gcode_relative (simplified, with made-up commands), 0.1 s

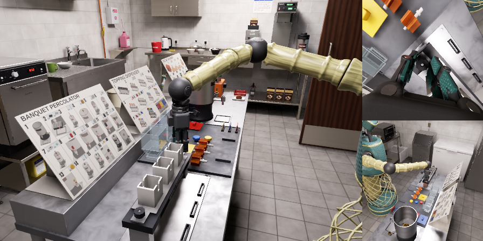R 826 -25 149, -1 0 -100, -42 91 0, 35. Base. Camera 642 829 614, 19 -91 -38, -98 -21 0

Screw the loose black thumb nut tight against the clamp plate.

G91 G1 X0.3 Y-0.4 Z-0.6 A0.1 B0.1 C0.2 S16.1
